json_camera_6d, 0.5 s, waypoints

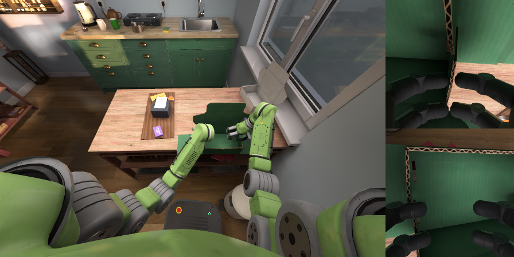R 247 53 778, -30 50 82, -95 -10 -29, 46, tips 19 -30 129, 18 32 130, -18 32 131, -18 -29 129. L 56 20 809, 4 0 100, -100 4 4, 5, tips 19 12 130, 18 -9 130, -18 -8 130, -18 9 130. Base. Camera 1520, 0 -57 -82
{"right": {"position": [0.247, 0.053, 0.778], "rotation": [0.059, 0.863, -0.502, -0.952, -0.102, -0.287], "gripper": 0.046, "thumb": [0.019, -0.030, 0.129], "index": [0.018, 0.032, 0.130], "middle": [-0.018, 0.032, 0.131], "ring": [-0.018, -0.029, 0.129]}, "left": {"position": [0.056, 0.020, 0.809], "rotation": [0.041, 0.999, -0.002, -0.999, 0.041, 0.035], "gripper": 0.005, "thumb": [0.019, 0.012, 0.130], "index": [0.018, -0.009, 0.130], "middle": [-0.018, -0.008, 0.130], "ring": [-0.018, 0.009, 0.130]}, "base": [0.000, 0.000, 0.000]}

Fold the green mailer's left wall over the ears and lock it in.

{"right": {"position": [0.245, 0.062, 0.785], "rotation": [0.056, 0.859, -0.508, -0.943, -0.121, -0.310], "gripper": 0.054, "thumb": [0.019, -0.037, 0.134], "index": [0.018, 0.032, 0.130], "middle": [-0.018, 0.032, 0.131], "ring": [-0.018, -0.037, 0.133]}, "left": {"position": [0.056, 0.008, 0.792], "rotation": [0.043, 0.999, -0.006, -0.998, 0.043, 0.038], "gripper": 0.030, "thumb": [0.019, 0.025, 0.131], "index": [0.018, -0.025, 0.131], "middle": [-0.018, -0.025, 0.131], "ring": [-0.018, 0.025, 0.131]}, "base": [0.000, 0.000, 0.000]}
